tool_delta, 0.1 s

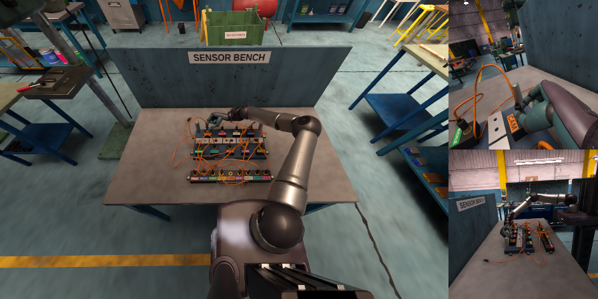R -92 677 588, -63 60 -49, -70 -18 69, 0, tips 22 37 123, 16 59 125, 7 45 63, -10 43 56, -22 42 51. Base. Head 0 57. Camera 763, 0 84 54, 100 0 0

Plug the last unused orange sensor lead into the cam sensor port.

R496496506503499502501t498517493i504478491m500500500r500500500l500500500 B500500500
